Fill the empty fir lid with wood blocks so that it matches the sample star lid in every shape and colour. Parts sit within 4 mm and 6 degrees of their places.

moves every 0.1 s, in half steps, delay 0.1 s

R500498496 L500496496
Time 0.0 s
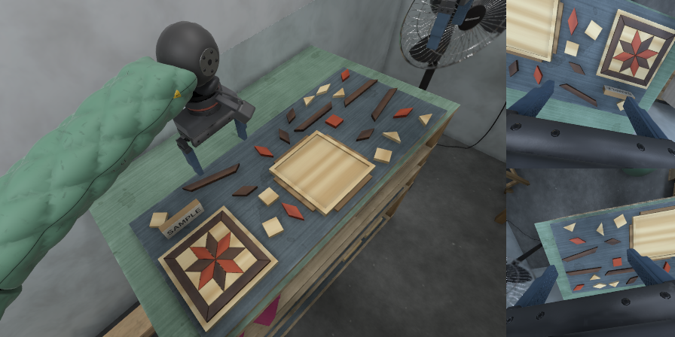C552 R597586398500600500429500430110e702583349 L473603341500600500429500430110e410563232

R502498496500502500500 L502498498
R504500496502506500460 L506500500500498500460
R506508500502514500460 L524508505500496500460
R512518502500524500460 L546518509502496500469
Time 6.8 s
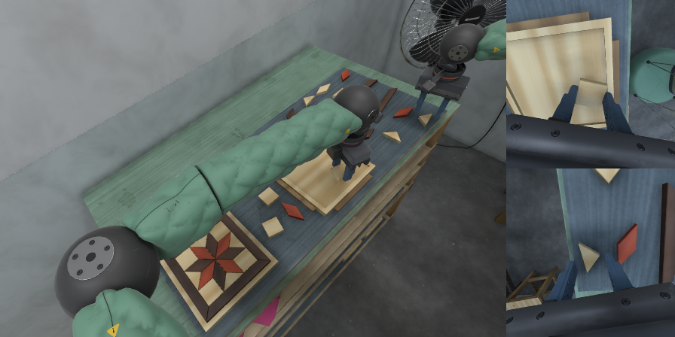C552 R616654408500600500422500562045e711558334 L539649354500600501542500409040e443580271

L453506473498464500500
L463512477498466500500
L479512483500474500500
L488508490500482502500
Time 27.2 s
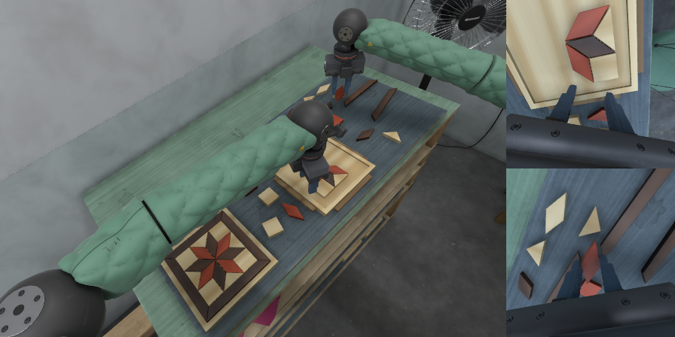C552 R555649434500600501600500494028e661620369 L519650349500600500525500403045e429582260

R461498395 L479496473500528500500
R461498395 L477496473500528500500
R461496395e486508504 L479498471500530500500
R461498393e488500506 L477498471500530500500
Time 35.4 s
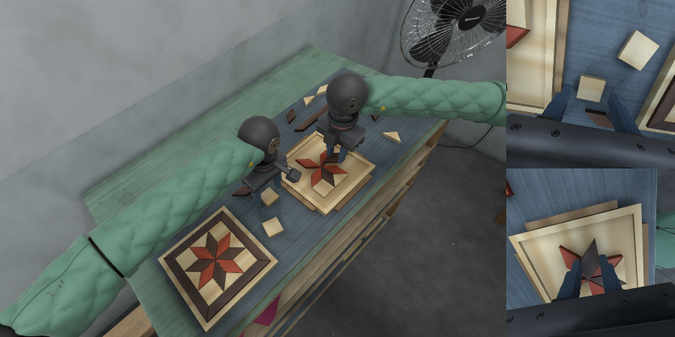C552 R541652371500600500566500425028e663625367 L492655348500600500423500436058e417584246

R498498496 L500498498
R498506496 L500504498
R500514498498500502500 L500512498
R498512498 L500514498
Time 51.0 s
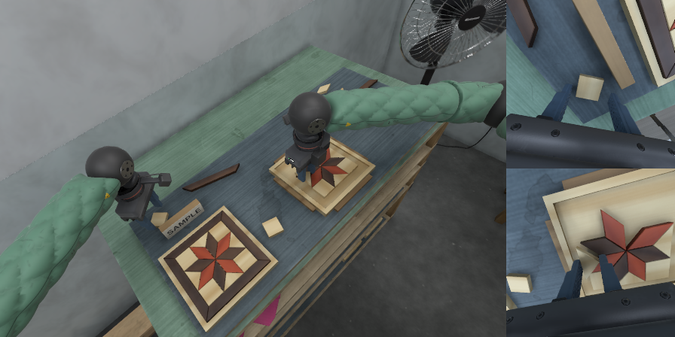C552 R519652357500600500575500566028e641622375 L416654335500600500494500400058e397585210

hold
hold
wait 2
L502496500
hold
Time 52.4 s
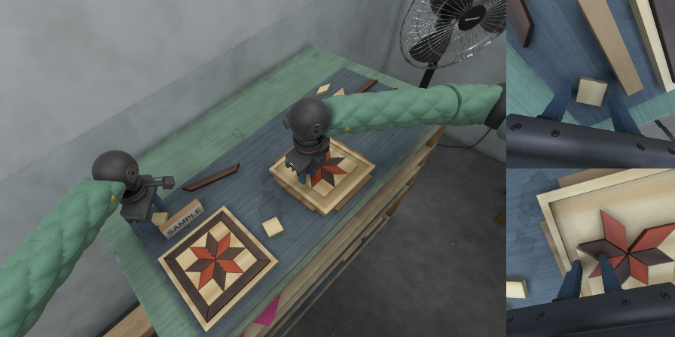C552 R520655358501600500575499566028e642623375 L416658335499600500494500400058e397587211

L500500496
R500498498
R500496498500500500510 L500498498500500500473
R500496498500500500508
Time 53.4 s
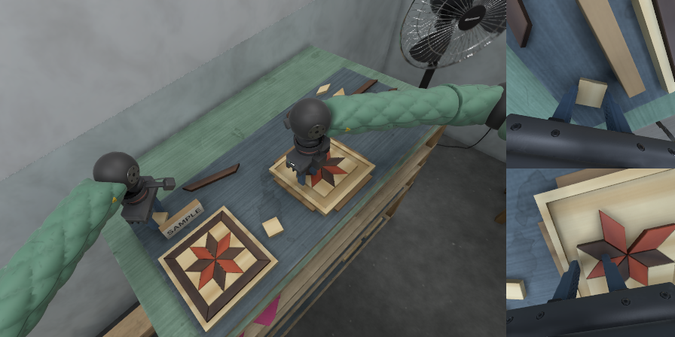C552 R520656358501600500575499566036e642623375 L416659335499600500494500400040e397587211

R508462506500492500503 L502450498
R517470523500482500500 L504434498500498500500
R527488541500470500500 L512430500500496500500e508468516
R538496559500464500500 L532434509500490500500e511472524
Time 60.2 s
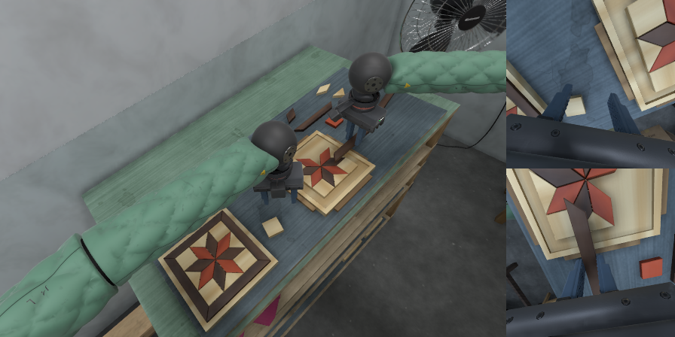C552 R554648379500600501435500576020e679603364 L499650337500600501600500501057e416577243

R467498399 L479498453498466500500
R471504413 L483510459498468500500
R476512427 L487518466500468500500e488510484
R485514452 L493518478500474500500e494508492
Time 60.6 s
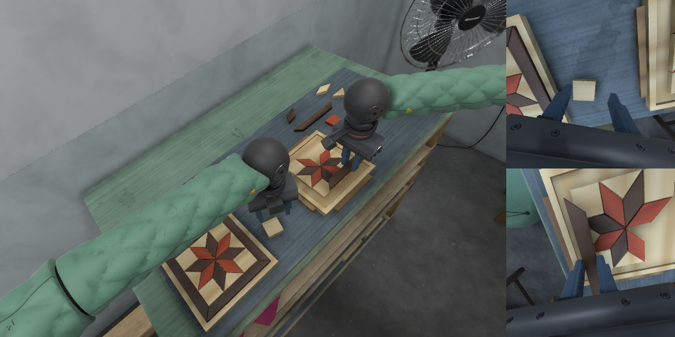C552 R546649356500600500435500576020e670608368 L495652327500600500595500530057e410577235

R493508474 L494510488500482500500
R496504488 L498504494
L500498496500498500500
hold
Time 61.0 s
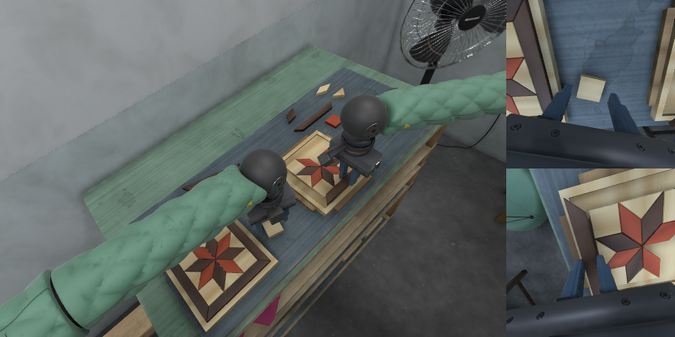C552 R545652351500600500435500576020e668610369 L494655325500600500591500541057e409578234

hold
R500504498
R500512498
R498512500
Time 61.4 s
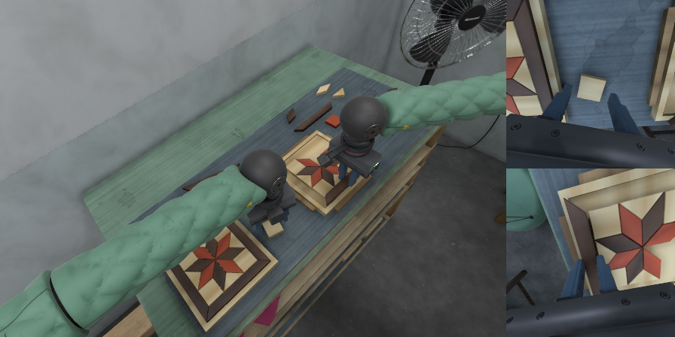C552 R545653351500600500435500576020e668610369 L494655325500600500591500541057e409578234

R496506502
R498504500
R500504498500500500510
R500502496500500500508
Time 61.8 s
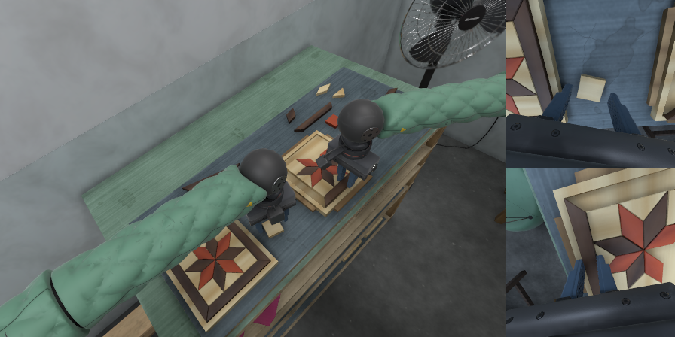C552 R544655352500600500435500576020e668611369 L494655325500600500591500541057e409578234

hold
R500496498
hold
hold
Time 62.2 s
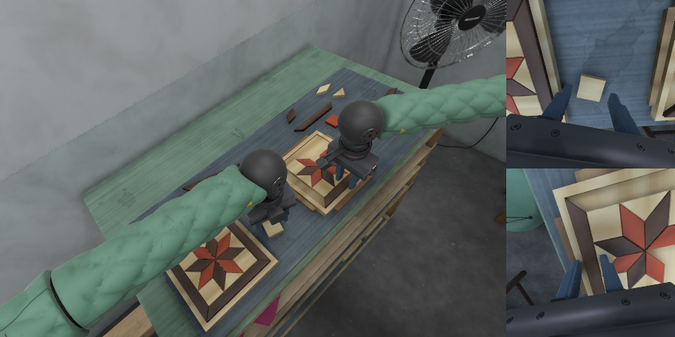C552 R544656352500600500435500576028e668611368 L494655325500600500591500541057e409578234

hold
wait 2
R498478502500498500500 L500492496
R496462510500498500517 L498480496
R487470532500496500500 L494450492
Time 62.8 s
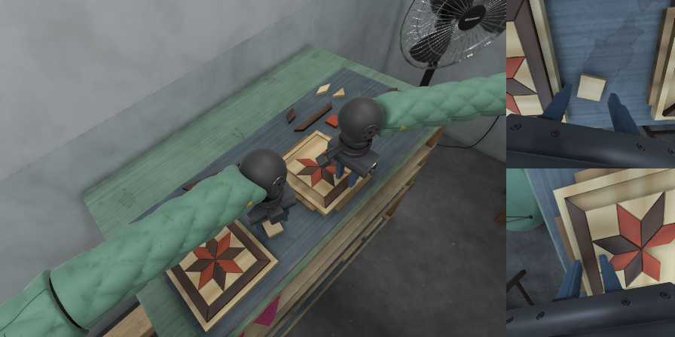C552 R544653353500600500434500575028e668611369 L494654325500600500591500541057e409577234

R476486557500494500500 L490428488
R468496581500494500500 L492440490
R461498593502494500500 L496464494
R461498599502492500500
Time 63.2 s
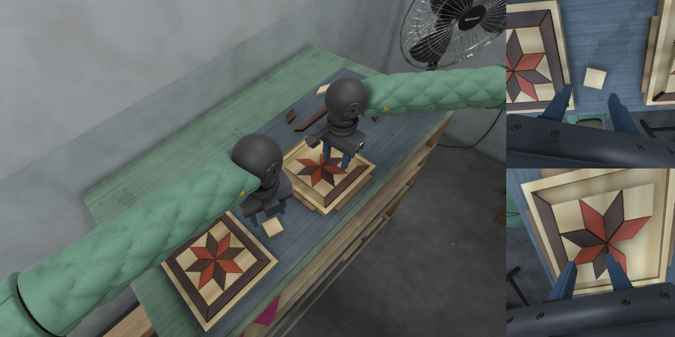C552 R537650370500600499431501572045e662612371 L492641323500600500591500540057e408571230

R461498599502492500500 L500494496
R461496599502494500500e447510516
R461496597502494500500e445508516 L500496496
R461496599502494502500e437506518
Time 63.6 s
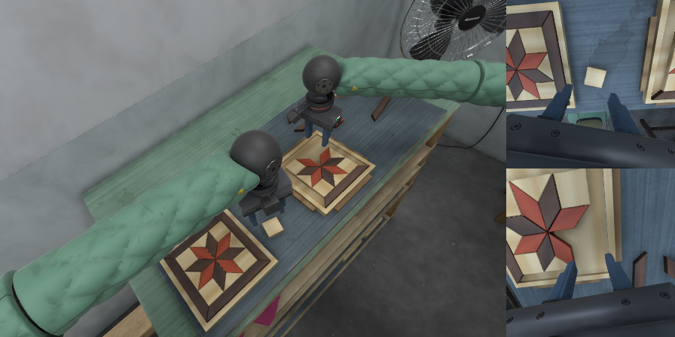C552 R528651393501600499427501568045e652613375 L492641323500600500591500540057e408570230

R459496601502494502500e433510518
R459496603502492500500
R461498599502492500500
R465508585502494500500
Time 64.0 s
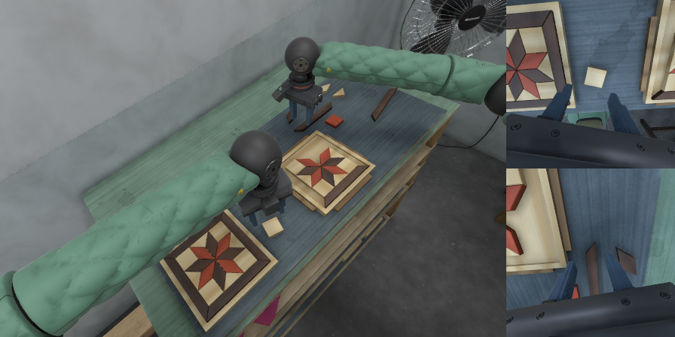C552 R519651415500600499423501564045e639614378 L492641323500600500591500541057e408570230

R472514567502494500500
R483514543502494500500
R491508522
R496502506
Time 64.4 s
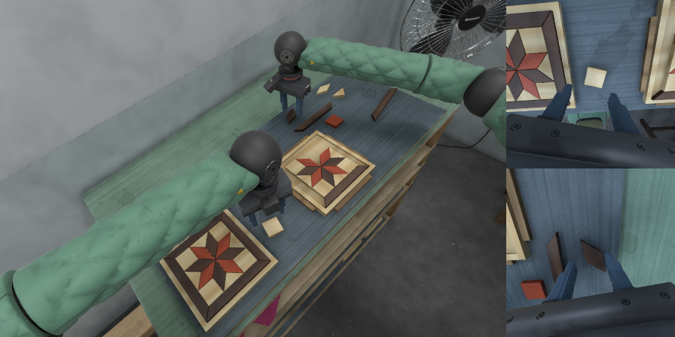C552 R515654426500600499421501562045e632615379 L492641323500600500591500540057e408570230

hold
hold
R500504498502500500500
R498512498
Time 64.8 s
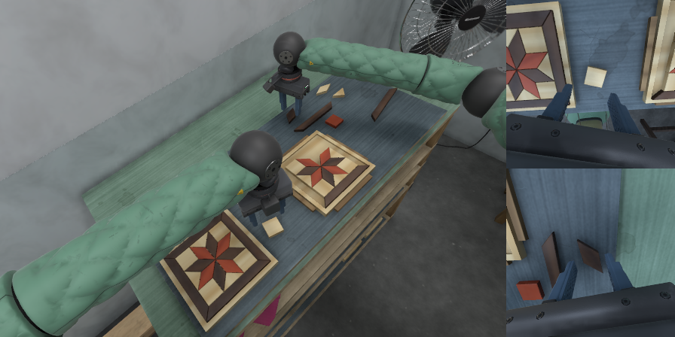C552 R515655427500600500421500562045e631616379 L492641323500600500591500541057e408570230

R498514498
R500512498
R502508496
R502502496
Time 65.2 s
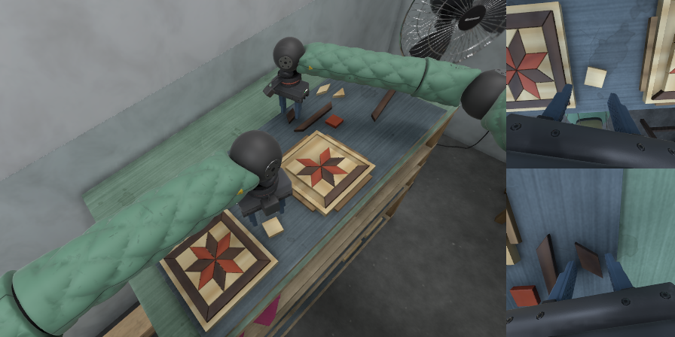C552 R515659427500600500421500562045e631617379 L492641323500600500591500541057e408570230

R500498498502500502500
R498496498502500502473
hold
hold
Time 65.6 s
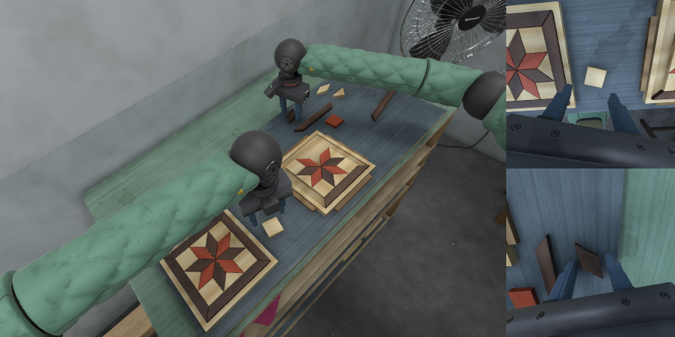C552 R515659427499600501421499562035e632617379 L492641323500600500591500541057e408570230

hold
hold
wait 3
R502472492500496500500 L500504498
R504450484500492500500 L502514500
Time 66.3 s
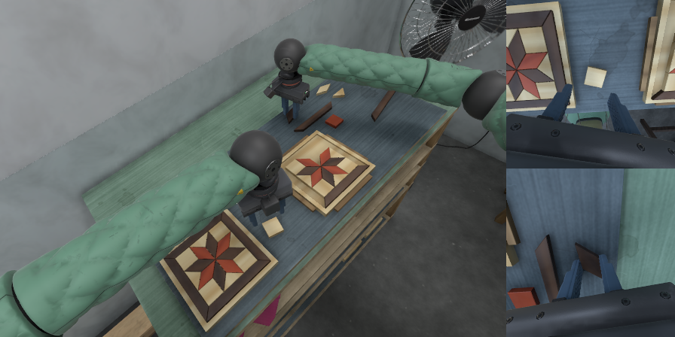C552 R515657426499600501420499561028e632616379 L492641323500600500591500541057e408570230

R509446464500484500500 L506544502
R514456440500476498500 L510568504
R519472419500474500500 L510558504
R523490409498474500500 L506528502
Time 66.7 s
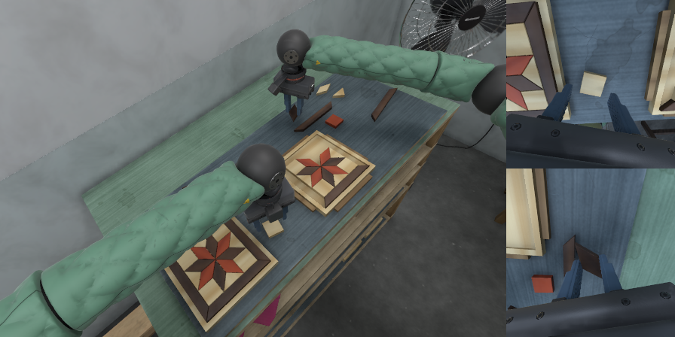C552 R518649414499600501412499547028e638613378 L494653324500600500591500541057e409577233

R525496403498474500500 L502510498
R525496399498472500500 L500500498
R525496397498472500500
R523500401500472498500
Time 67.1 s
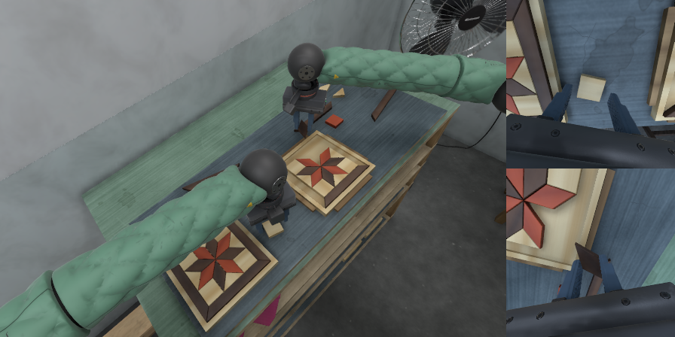C552 R523648393499600501404499528028e647613376 L494655325500600500591500541057e409578234

R521508413500472498500
R516512428498474500500
R509512456498480500500
R505510474498486500500
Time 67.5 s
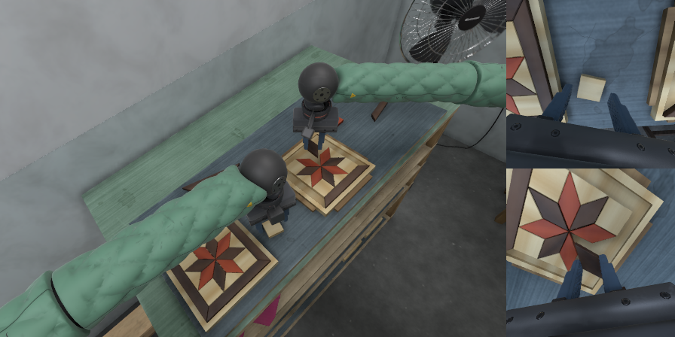C552 R527650379499600501401499511028e651613375 L494655325500600500591500541057e409578234

hold
R502498494500498500500
hold
hold
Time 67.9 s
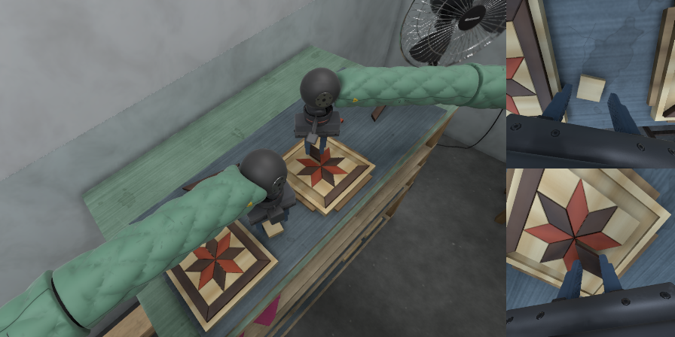C552 R527652377499600500400499506028e653613374 L494655325500600500591500540057e409578234

R500506498 L500504496
R500516498500500498500 L500512498
R500512494 L500516498
R500506492 L500514498
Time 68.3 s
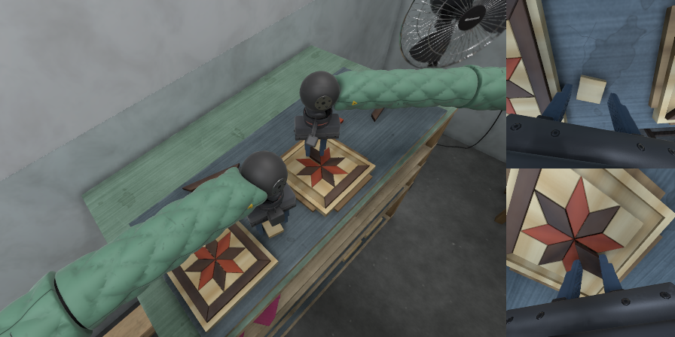C552 R527654377500600500400500506028e652614374 L494657325500600500591500540057e409579234

R502502492 L500508496
R502502494 L500502496
hold
hold
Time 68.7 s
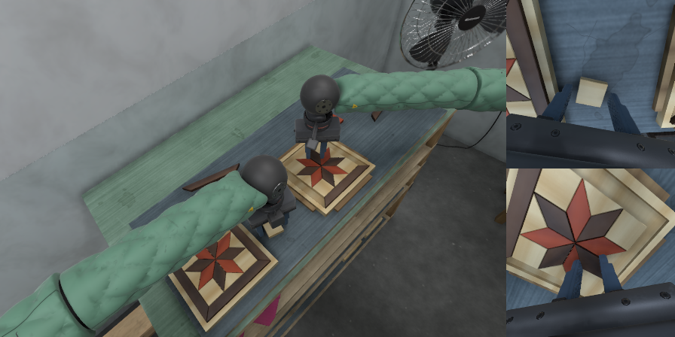C552 R528656376500600500400500506028e653615374 L494659324500600500591500541057e409581234

R498496498500500500510 L500498498500500500474
R498496498500500500508
hold
L500496498
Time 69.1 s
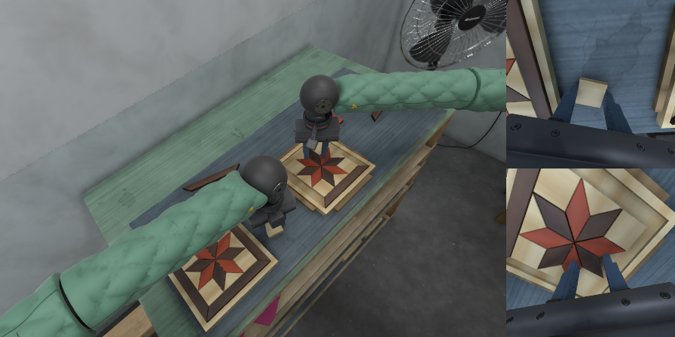C552 R527656377500600500400500506036e652615374 L494659325500600500591500541040e409581234

hold
hold
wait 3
R502478502500504500500 L502474502502498500500e508488510
R508462510500508500509 L508452508
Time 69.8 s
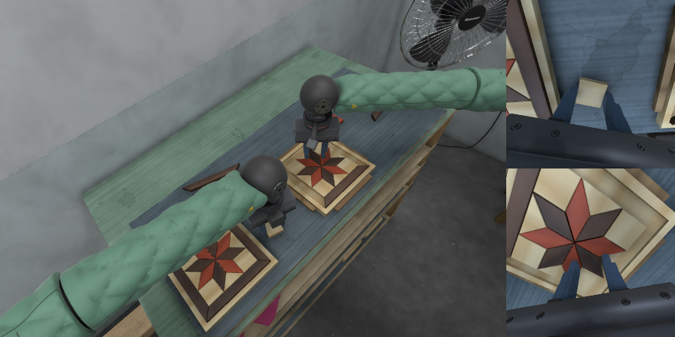C552 R528654377500600500400500508036e653614374 L494657325500600500591500541040e409579234

R517468531502514500500 L519446525500494500500
R528486555500522500500 L533454547500490500500
R538496577500526500500 L544472567500490500500
R545500589500526500500 L550490578500490500500
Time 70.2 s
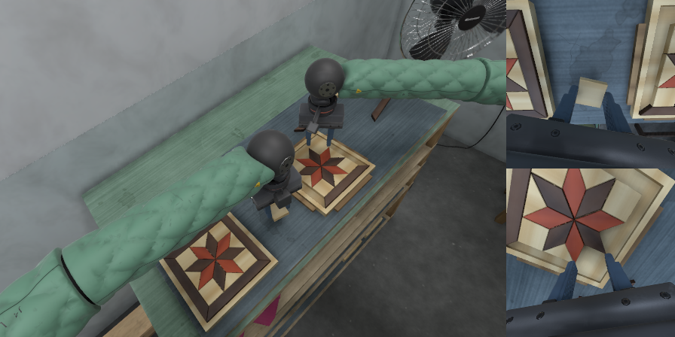C552 R532650386500600500402500520045e656611373 L499648333500600500589500546040e413575240

R545498593500524500500 L550498580500490500500
R543494593502526500500 L550496578502490500500
R543492593502526500500 L552496578502490500500
R545494591502524500500 L552496578502490500500
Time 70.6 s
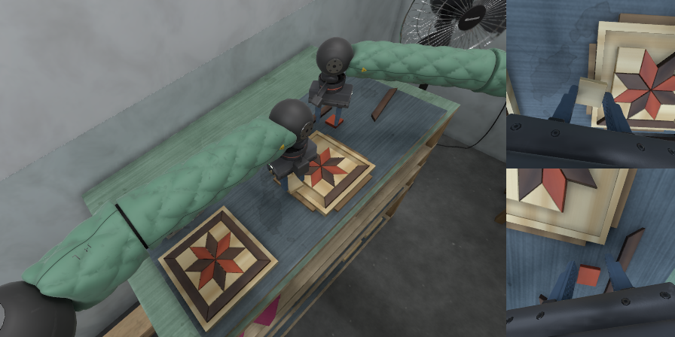C552 R543651410500600499409500541045e662608371 L512648354500600499585500553040e429576259

R547496595502526500500 L554498582502490500500
R547498593502526500500 L552498582502490500500
R547496595502526500500 L552496582502490500500
R545496591502526500500 L550498578502490500500
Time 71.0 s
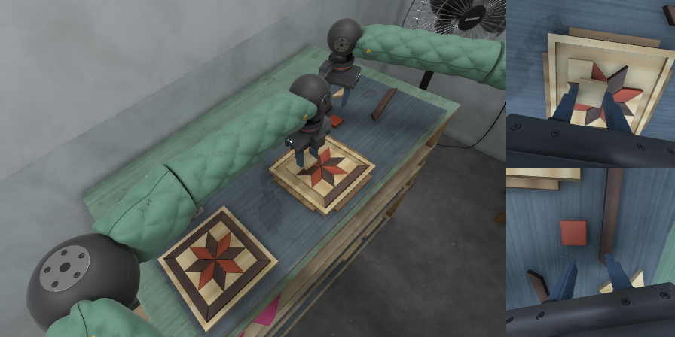C552 R554651432500600500419500558045e664607371 L523648372500600499580500560040e446578273

R538504579502526500500 L544504567502490500500
R528514561502524500500 L534512553502490502500
R519514539502520498500 L523512535502492502500
R509508520502514498500 L512508516502494500500
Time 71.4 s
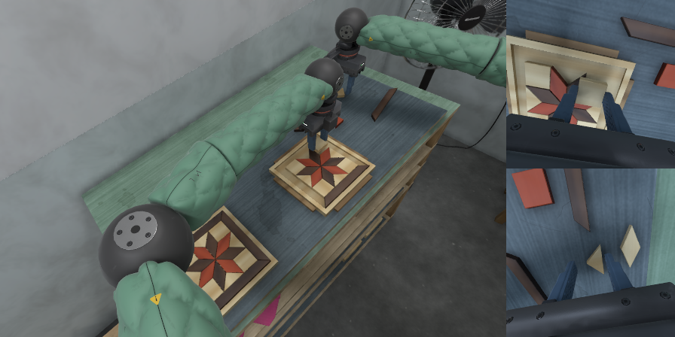C552 R560654446500600500429500571045e663608371 L531651384500600499576501565040e457580280

R502502504502506500500 L502502504
R500498498
hold
hold
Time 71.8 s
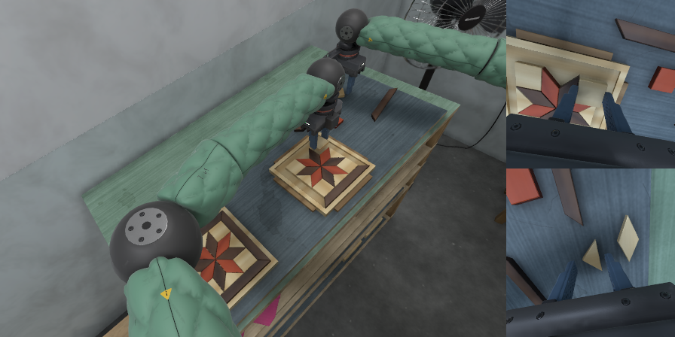C552 R561655448500600500433500574045e662608371 L532652386500600500575500566040e460581282

R500504498500502500500 L502508498
R500510498 L502516498500502500500
R500514498 L500514494
R500512496 L500506490
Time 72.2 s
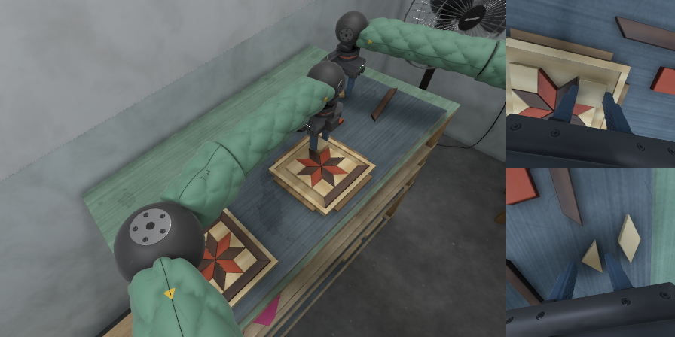C552 R561657448500600500433500574045e662609371 L532655386500600500576500565040e460583282

R500506496 L500502490
R500500496 L500502494
hold
hold
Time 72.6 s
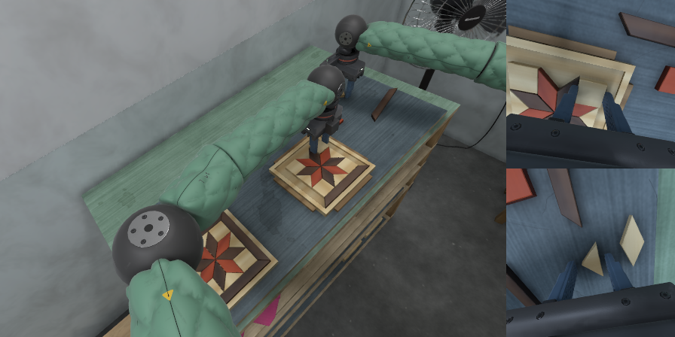C552 R561659448500600500433500574045e662609371 L532656385500600500576500565040e459583282

R500496498500500500474 L498496498502500500510
L498496496502500500508
L500496496
hold
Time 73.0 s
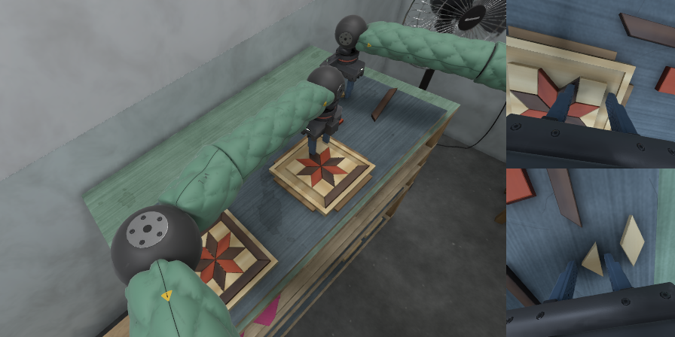C552 R561659448500600500433500574028e662609371 L532656385500600500576500565050e459583282

R500496498
hold
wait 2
R498472494 L494476496500496500500
R494450486 L486460494500490500489
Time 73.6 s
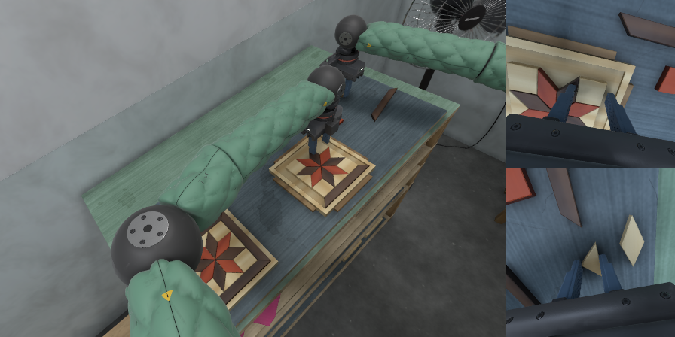C552 R561659448500600500433500574028e662610371 L532656385500600500576500565048e459583282

R483444467e488490508 L464468489500478500500
R470456447 L441488482500468500500e474500485
R460474433 L419496479500462500500e461498475
R454490421 L403496477500460500500
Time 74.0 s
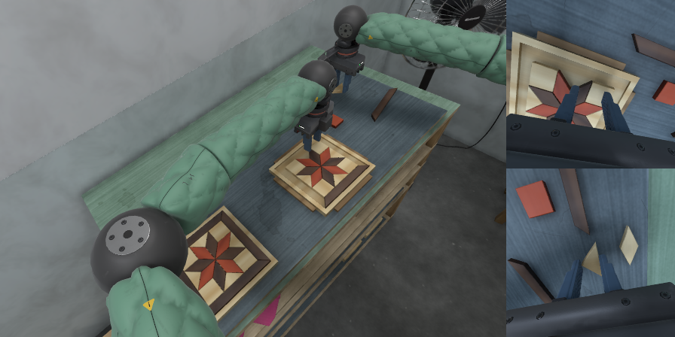C552 R557650442500600501433500574028e662607372 L525651383500600500565500576037e453580278

R453498417 L401498473500462500500
R453496417498502502500 L403496475500464500500
R453496415 L403496475500462500500
R455496417 L403496475500462500500
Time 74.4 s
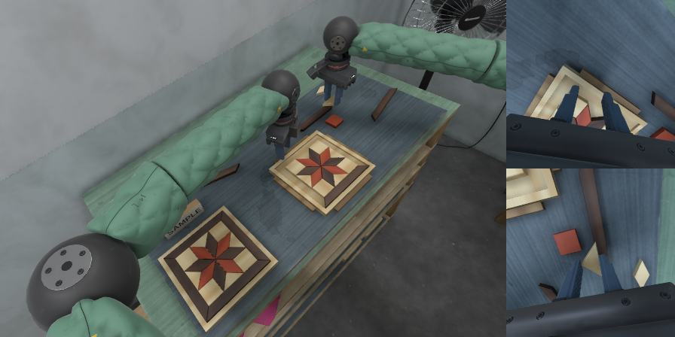C552 R547649424500600500434500575028e662608372 L503651378500600500539500592037e440578269

R451496414 L399496475500462500500
R451496414 L401498473500462500500
R453498415 L399498473500462500500
R452498419 L403496475500464500500
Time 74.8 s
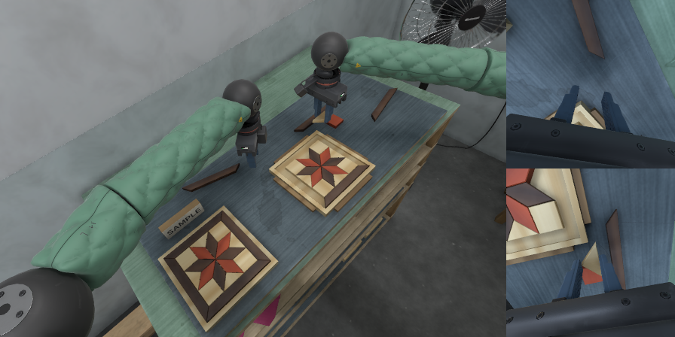C552 R535649404500600500434500575028e656611374 L478651372500600500507500600037e426577255

R453496417 L401496475500462500500
R454498419e456518511 L405496475500462500500
R458504427e454514511 L415496477500462500500
R468510441500502500500e462518507 L433496482500464500500
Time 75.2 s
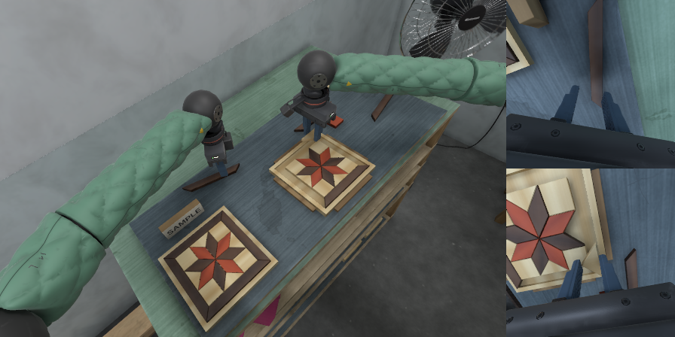C552 R525649386500600500434500575028e648614376 L456650367500600500478500598037e417577246

R481512461 L456496489500472502500
R491510478 L476494491500480502500
R496504490 L494494496500490500500
R498498496
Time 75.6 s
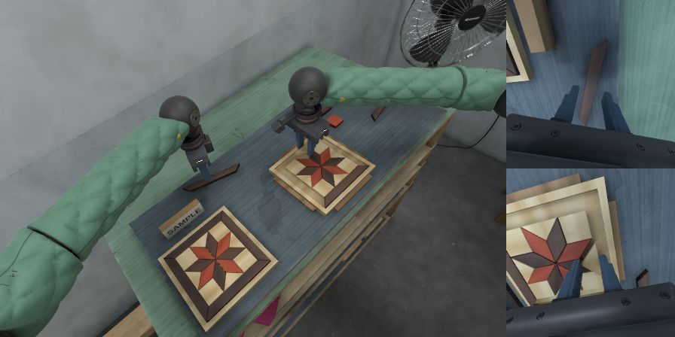C552 R521652379500600500434500576028e646616376 L448650365500600500460500592037e416576243

hold
L498498496500500500500
hold
hold
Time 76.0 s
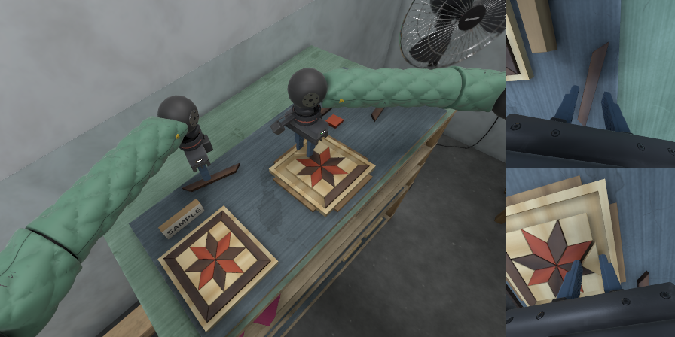C552 R521652379500600500434500576028e645616376 L448650365500600500459500591037e415577243

R500506498
R502514498
R502512494
R502504492
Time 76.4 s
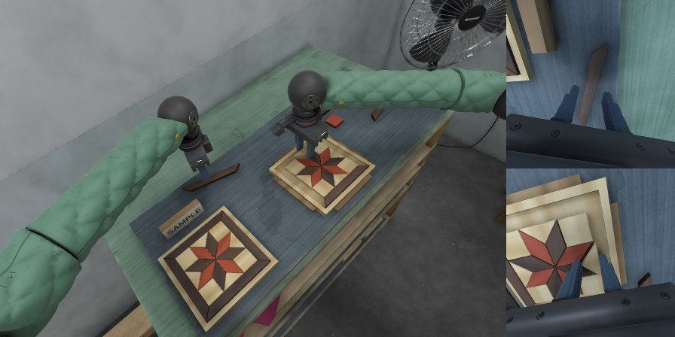C552 R521654379500600500434500576028e646617375 L448650365500600500459500591037e416577243

R502502494
R502502496500500498510
R502500496500498498508
hold
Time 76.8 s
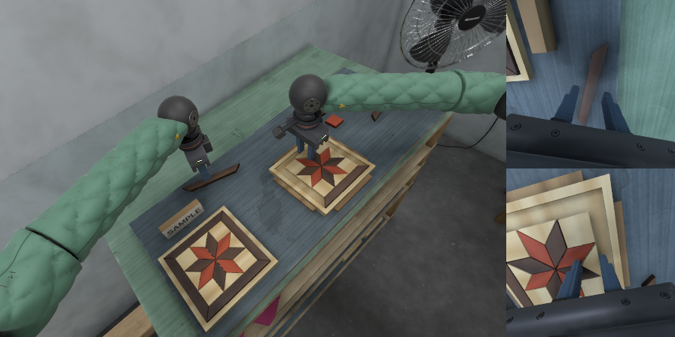C552 R521656378501600500434501575028e646617375 L448650365500600500459500591037e416577243

hold
hold
hold
hold
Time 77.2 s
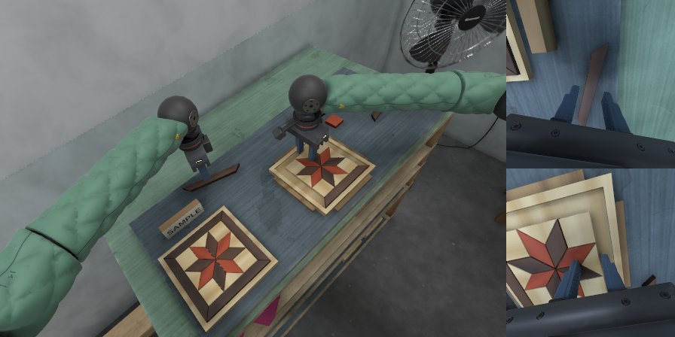C552 R521656378501600500434500575036e646617375 L448650365500600500460500591037e416577243

hold
R500476502
R504460510
R509470534500502500503
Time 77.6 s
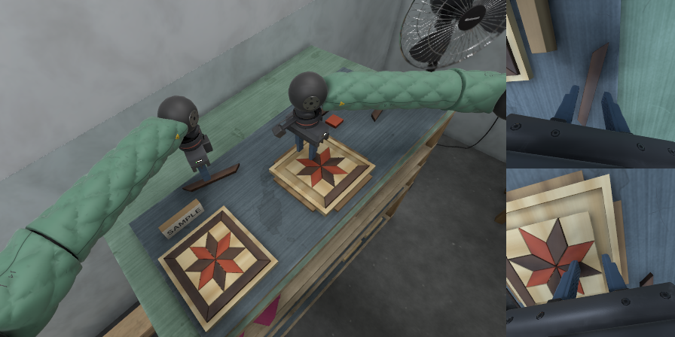C552 R521653379500600500434500575036e646617376 L448650365500600500460500591037e416577243

R516488559
R524496579500500500500
R529498595
R529496603
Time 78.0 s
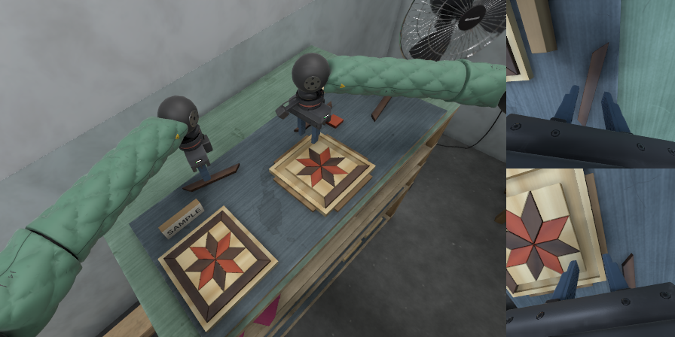C552 R526651397501600499434501575039e649614375 L448650365500600500460500591037e416577243

R525496597
R523494585
R520494567
R513494542
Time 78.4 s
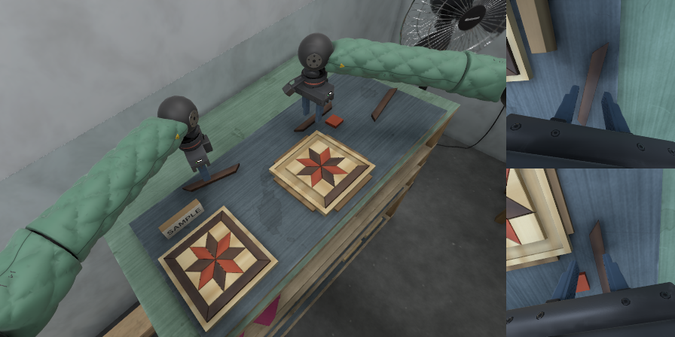C552 R531651416500600499434501575039e650612375 L448650365500600500459500591037e415577243

R505494522
R502494508
hold
hold
